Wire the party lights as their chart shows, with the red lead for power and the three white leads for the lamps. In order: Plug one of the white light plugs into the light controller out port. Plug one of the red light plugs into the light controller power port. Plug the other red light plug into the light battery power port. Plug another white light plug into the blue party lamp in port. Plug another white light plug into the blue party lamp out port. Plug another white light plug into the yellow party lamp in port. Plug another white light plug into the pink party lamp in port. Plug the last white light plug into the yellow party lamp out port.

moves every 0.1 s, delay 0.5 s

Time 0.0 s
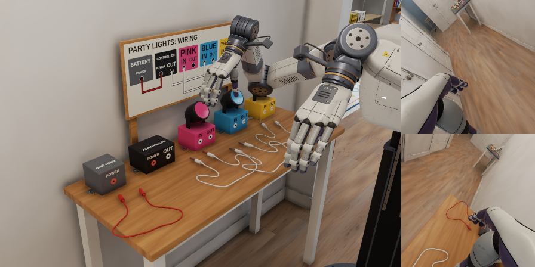C525 R515598530500600500431500428096t515488623i521606624m504606625r487607622l472604602e555606602 L549585416500600500569500572096t515512623i521394624m504394625r487393622l472396602e637565402

hold
B500500498
B500500493
B501500486
B502500479
B502500473
B502500466
B503500460
B504500454
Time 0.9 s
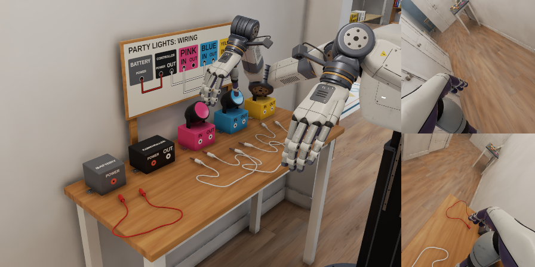C525 R515598532500600500430500429096t515488623i521606624m504606625r487607622l472604602e556606603 L547585418500600500570500571096t515512623i521394624m504394625r487393622l472396602e636565402

B504501448
B504501443
B505501438
B505501434
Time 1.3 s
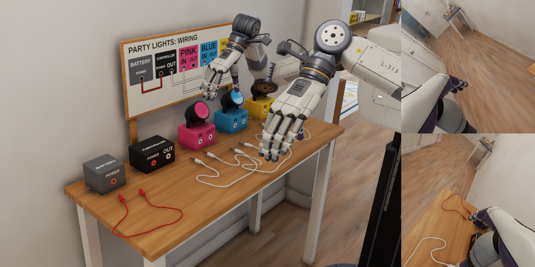C525 R516598544500600500424500435096t515488623i521606624m504606625r487607622l472604602e562606610 L537585428500600500576500565096t515512623i521394624m504394625r487393622l472396602e626565404

B505501430
B506502427
B506503423
B506504420
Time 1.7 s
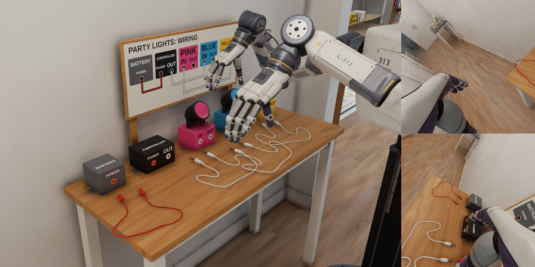C525 R521598566500600500414500449096t515488623i521606624m504606625r487607622l472604602e576606623 L523585448500600500586500551096t515512623i521394624m504394625r487393622l472396602e607565409

B506503419
B507504418
B506505418
B506505418
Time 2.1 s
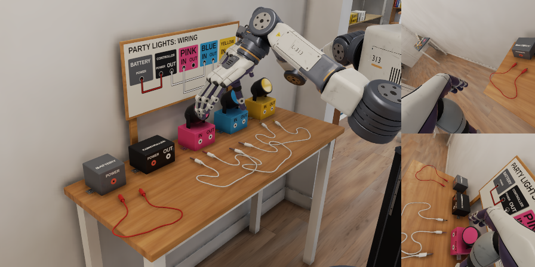C525 R532598593500600500405500469096t515488623i521606624m504606625r487607622l472604602e599606637 L508585478500600500595500531096t515512623i521394624m504394625r487393622l472396602e583565421

B505505417
B505506419
B505506420
B504506422
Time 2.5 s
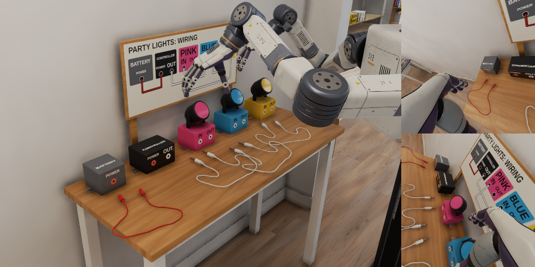C525 R553598620500600500400500494096t515488623i521606624m504606625r487607622l472604602e628606645 L501585514500600500600500506096t515512623i521394624m504394625r487393622l472396602e559565440

B503505426
B503505429
B502505433
B502505437
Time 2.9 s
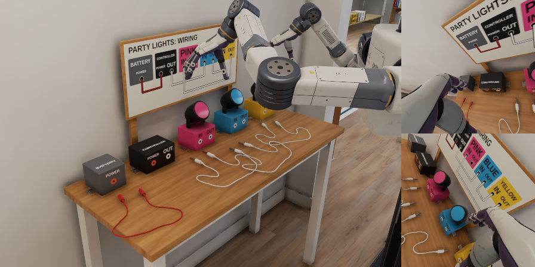C525 R580598639500600500402500519096t515488623i521606624m504606625r487607622l472604602e659606645 L503585550500600500598500481096t515512623i521394624m504394625r487393622l472396602e541565464

B502504441
B501504446
B500504452
B501503457
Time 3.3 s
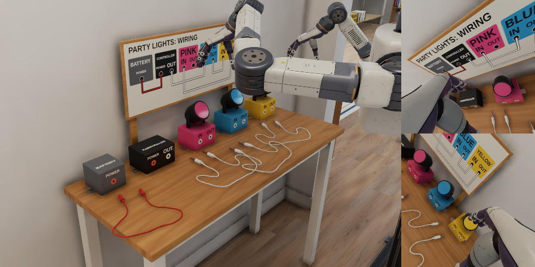C525 R612598651500600500410500543096t515488623i521606624m504606625r487607622l472604602e693606635 L515585583500600500590500457096t515512623i521394624m504394625r487393622l472396602e529565495

B501502464
B500502470
B500502477
B500501483
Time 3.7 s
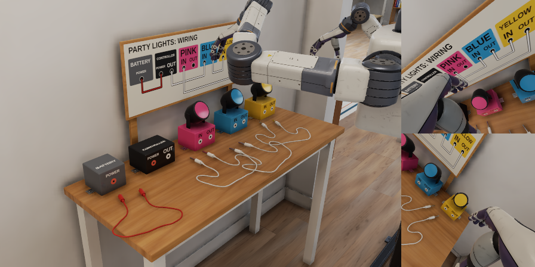C525 R635598654500600500418500558096t515488623i521606624m504606625r487607622l472604602e712606624 L528585604500600500582500443096t515512623i521394624m504394625r487393622l472396602e527565514

B500501490
hold
hold
hold
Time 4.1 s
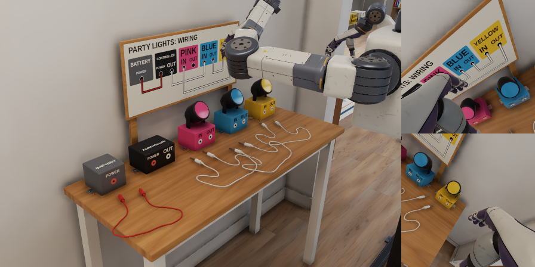C525 R647598654500600500424500564096t515488623i521606624m504606625r487607622l472604602e721606619 L536585613500600500577500436096t515512623i521394624m504394625r487393622l472396602e527565523

Lm500503500
Li498500500m500520498r500513502l500503502
Li496500500m500547483r500540494l502524507
Li495500500m502556459r502561468l506556494
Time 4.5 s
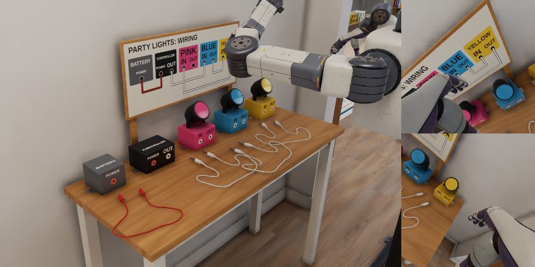C525 R650598653500600500425500566096t515488623i521606624m504606625r487607622l472604602e724606616 L539585616500600500575500434096t515512623i521394624m504394625r487393622l472396602e527565526

Lm502539454r503551450l507561465
Li498500500m502515467r502524453l504538454
Lr501505474l501510465
Ll500499488
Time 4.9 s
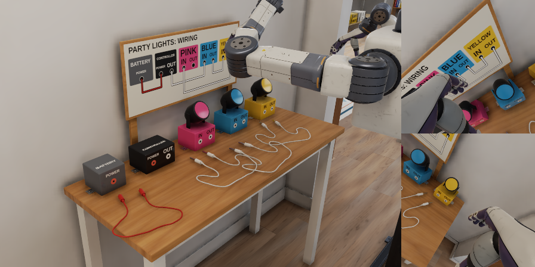C525 R651598653500600500425500566096t515488623i521606624m504606625r487607622l472604602e724606616 L539585616500600500575500434096t515512623i520394624m504407624r487401623l472398603e527565526

Lt500498501i500502501l501499495
L505500495t500488501i500511501l501499497e498496497
L512500488e495491492
L519505476501497500500t500487501i500513498e491495486
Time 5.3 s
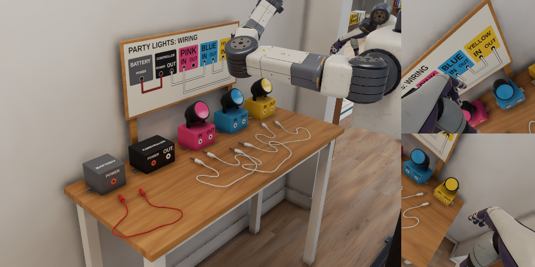C525 R650598653500600500425500566096t515488623i521606624m504606625r487607622l472604602e724606616 L539585616500600500575500434071t515512623i516395624m506456576r490460571l478463569e527565526

L522511465502494500500i500513488e489504483
L513520463503489499500t500497498i500515483e488507480
L499528468504485499500t500494493i501511486e488505478
L487533474504482499500t500490485i501510493e488509479
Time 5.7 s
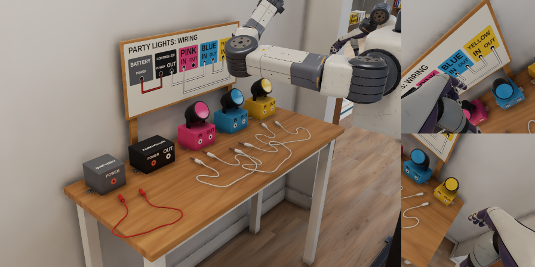C525 R650598653500600500425500566096t515488623i521606624m504606625r487607622l472604602e724606616 L541585614500600500575500434058t515504625i516405625m506456575r490460566l479461560e526563525

L482533479505481499500t500489483i501508498e490507480
L481533480505481499500t501490488e491508480
L481533480505482499500t501490495e493513482
L481533481505482500500t500499500i501503499m500500499r500499499
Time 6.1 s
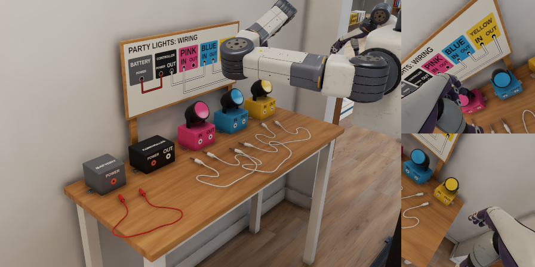C525 R651598653500600500425500566096t515488623i521606624m504606625r487607622l472604602e724606616 L546590601500600504582502443042t515496624i516421611m506456575r490460566l479461560e523564519

L480533481505482500500t500503500i500501500r500499500
L481534480505482499500t500498499
L481533481505482499500
L481533480505481500500i500499500m500500501e499519486
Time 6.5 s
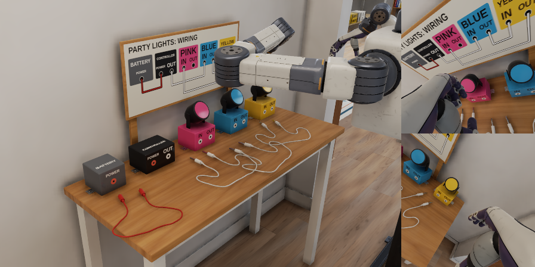C525 R651598653500600500425500566096t515488623i521606624m504606625r487607622l472604602e724606616 L538606592499599512595505470022t516481607i517430607m506456575r490460566l479461560e518569508

L481533480505482500500i500501500
L481533481505482500500t501494499i501506498m500500498r500500498l500500498
L481533481505482499500t500499500i500501500m500501500r500501500l500501500
L481533481505482499500i499498501m500500501l500500501
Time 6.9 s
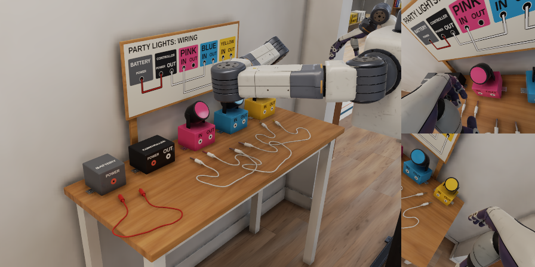C525 R650598653500600500425500566096t515488623i521606624m504606625r487607622l472604602e724606616 L531618585496598518600505492021t516480607i517431607m506456574r490459566l479461560e516576503

L481533480505481500500m500500501r500500501l500500501e502517486
L481533481505481500500
L481533481505482500500i500499500
L481533481505482500500
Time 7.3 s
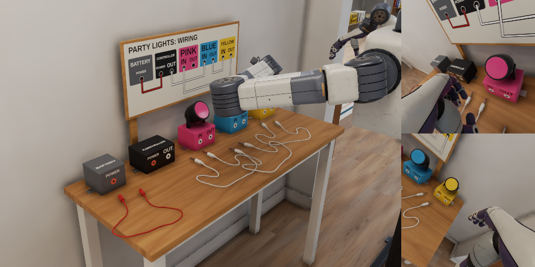C525 R650598653500600500425500566096t515488623i521606624m504606625r487607622l472604602e724606616 L523631577491597524598504519014t517475606i518434606m506456573r490460565l479461559e516585497

L482532481505482499500
L484527484505485499500
L488520488503489500500
L494511494502493500500
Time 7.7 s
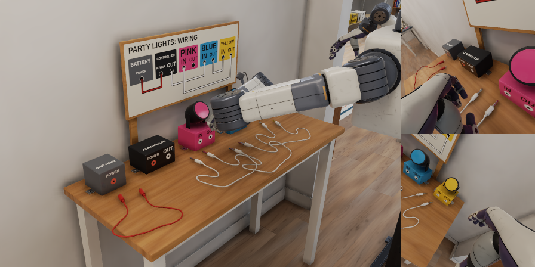C525 R650598653500600500425500566096t515488623i521606624m504606625r487607622l472604602e724606616 L515645569485595528590501544017t516476606i517431608m506456574r490460566l478461560e517593491

L498505498
hold
hold
L494507501500499500500
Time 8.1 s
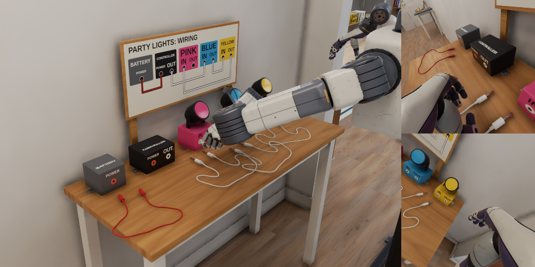C525 R650598653500600500425500566096t515488623i521606624m504606625r487607622l472604602e724606616 L507657562479593530577497563017t516476606i517430608m506456574r490460566l478461560e519600485

L488515503500497500500
L482523505500495500500
L480526506500494500500
L482527505500495500500
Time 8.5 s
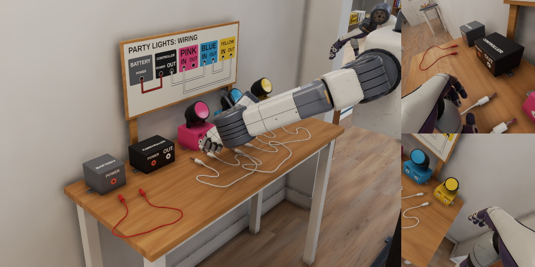C525 R650598653500600500425500566096t515488623i521606624m504606625r487607622l472604602e724606616 L506659561478593530574496567017t516476606i517430608m506456574r490460566l478461560e520602484

L487525503500496501500
L493521502
L497516500500499500500
L500509500
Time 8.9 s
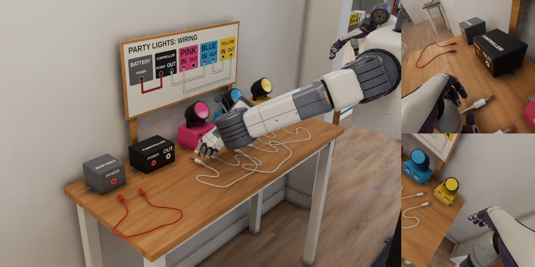C525 R650598653500600500425500566096t515488623i521606624m504606625r487607622l472604602e724606616 L500668563476593529570496571017t516476606i517430608m506456574r490460566l478461560e522605488

hold
hold
hold
Lt501496500i500504501
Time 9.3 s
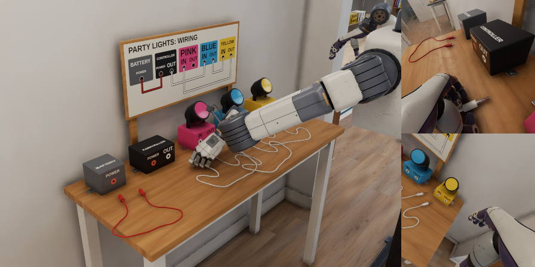C525 R650598653500600500425500566096t515488623i521606624m504606625r487607622l472604602e724606616 L496676564474593528567496574017t516476606i517431607m506456574r490460566l478461560e524609491

hold
Lt501496500
Lt500497500i500504501
Li500504501
Lt500503500i500504501
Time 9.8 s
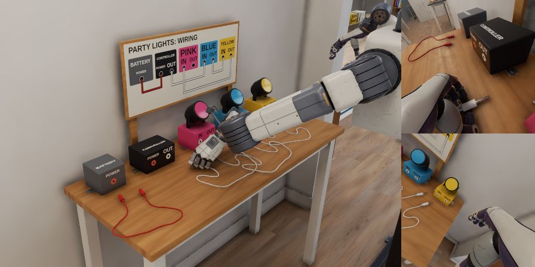C525 R651598653500600500425500566096t515488623i521606624m504606625r487607622l472604602e724606616 L496676564474593527567497574017t516476606i517431607m506456574r490460566l478461560e524609491

Li500504501
Li500504501
Li500504501
Li500504501
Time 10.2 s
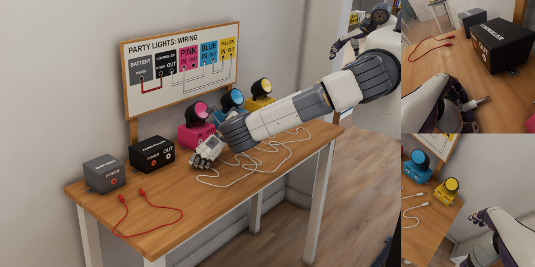C525 R651598653500600500425500566096t515488623i521606624m504606625r487607622l472604602e724606616 L496676563474593527567497574010t517471606i518435607m506456574r490460566l478461560e524609491

Li501504501
Lt500498500i500501500
Lt501491498i501505498m500500498r500500498l501500498
Lt501485495i502511494m500500497r500500497
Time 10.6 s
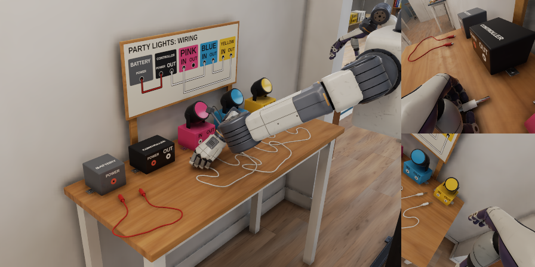C525 R651598653500600500425500566096t515488623i521606624m504606625r487607622l472604602e724606616 L496676563474593528567497574011t517474606i518439607m506457574r490460566l478461560e524609491

Lt502481492i503515491m500500497r500500497l501500497
Lt501485493i502513492m500500497r500500497
L499497499t501484493i502515492m500500497r500500497l501500497
L499489498t502485493m500500497r500500497e495493498
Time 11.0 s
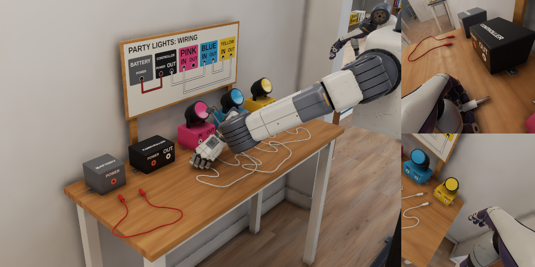C525 R651598653500600500425500566096t515488623i521606624m504606625r487607622l472604602e724606616 L496677564474593528567496574009t517473606i519442607m506457574r490460566l478461560e524609491

L492483493t502487493i502514492m500500497r500500497l500500498e492489492
L483483486t501492495i501510494m500500497r500500497l500500498e491488484
L475487478500499500500t501497498i501506497m500500497l500500498e492488478
L471493474t500498498i501505497m500500497r500499497l500499498e493489476
